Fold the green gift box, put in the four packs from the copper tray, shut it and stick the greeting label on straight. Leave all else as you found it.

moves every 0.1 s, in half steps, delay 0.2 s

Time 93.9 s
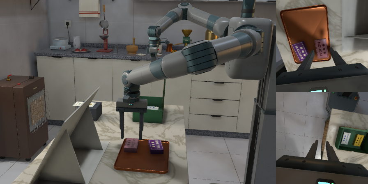C517 R528609707500600500489500401035e584510764 L498650539501600500400501508068e554547485

hold
hold
L503498500
L503498500500500500479
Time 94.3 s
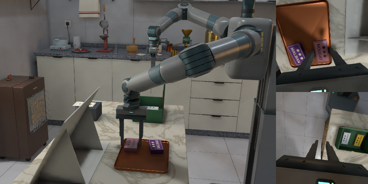C517 R528609707500600500489500401035e584510764 L498653539500600500400500508068e554548485

hold
hold
hold
L502476501
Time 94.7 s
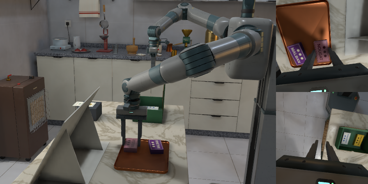C517 R528609707500600500489500401035e584510764 L498653539500600500400500508055e554548485

L502438501500500500491
L502422501
L502438501
hold
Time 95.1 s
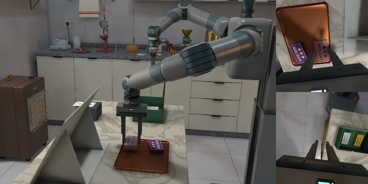C517 R528609707500600500489500401035e584510764 L498646539500600500400500508055e555545484

hold
hold
hold
L510472540500518500500
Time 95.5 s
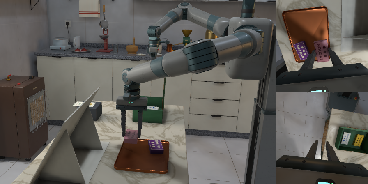C517 R528609707500600500489500401035e584510764 L498643539500600500400500508055e556544483

Re497500498 L519446579500536500500e470476527
L526432613499550502500e452470544
L529438626499554502500e445474554
L532456635500554500500e436482570
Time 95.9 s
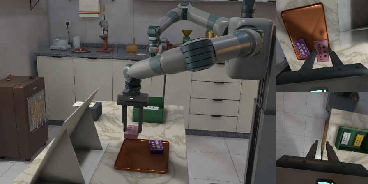C517 R528609707500600500489500401035e584510764 L501635551500600500404500528055e552541486

L532474638501554498500e429490582
L533486641501554498500e426498590
L533494641500554500500e429502597
L533496641500552500500e431504603
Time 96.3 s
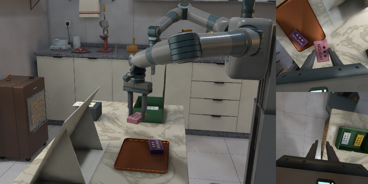C517 R528609708500600500489500401035e584510764 L505631574500600500417500556055e541539498

L534498642500552500500e434504610
L534498642501552498500e439504616
L533498644503554500500e443502624
L531498643503554500500
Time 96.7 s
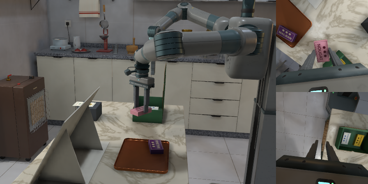C517 R528609708500600500489500401035e583510764 L511631598500600499438501579055e530539517

L533496641502554501500
L533498641502552501500
L533498641502552501500
L533498641502552501500e477504639
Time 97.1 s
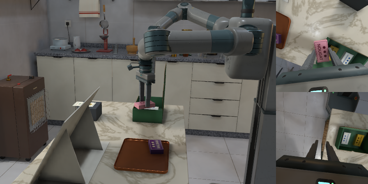C517 R528609708500600500489500401035e584510764 L515631619500600499462501593055e522540538

L533498641500552500500
L533498641502554501500
L532508635502552501500
L526542606502542501500
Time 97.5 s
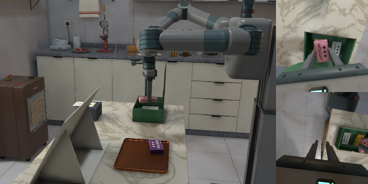C517 R528609708500600500489500401035e584510764 L521631646500600499496501600055e519540562

L518578570502526501500
L509590534503514500500
L503578512
L500550500
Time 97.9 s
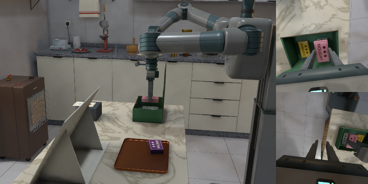C517 R529609708500600500489500401035e583510764 L523641658500600499512501599055e520548577

L502524497502500501513
hold
hold
hold
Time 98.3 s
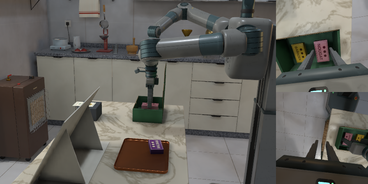C517 R529609708500600500489500401035e584510764 L523647659500600500513500599068e520553578

hold
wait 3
L501498496
L499498494
hold
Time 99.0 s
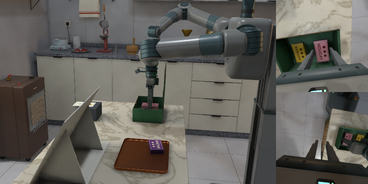C517 R528609708500600500489500401035e584510764 L523647659500600500512500599068e520553578

hold
hold
hold
L502452497
L501412488500496500500e493442485
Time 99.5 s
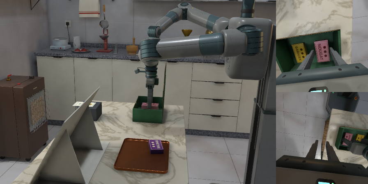C517 R528609708500600500489500401035e584510764 L523647658500600500512500599068e520553578

L495402456500484500500e490430456
L489426420500468500500e491446424
L483460385500454500500
L479480370500448500500
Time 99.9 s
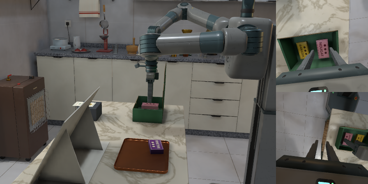C517 R529610708500600500489500401035e584510764 L522634653500600500505500600068e519543571

L479494363498446499500
L479498363498446499500
L479498363498446499500
L479498363500446500500e527492373
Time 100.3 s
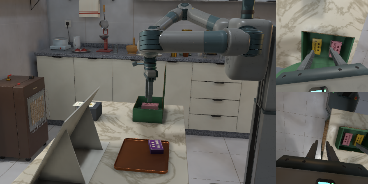C517 R528609708500600500489500401035e584510764 L519632631500600500474500597068e520541549

L479500360500446500500
L479500360500446500500
L481500361498446499500
L482498363498446499500
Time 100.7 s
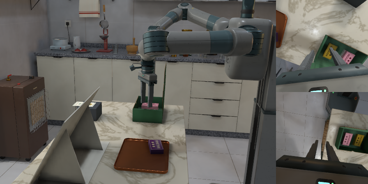C517 R528609708500600500489500401035e584510764 L515632608500600501445499584068e525540527

L489498363498444499500e559498387
L499498363498444499500e565498389
L514498363500444500500e574498390
L530498365500444500500e582502392
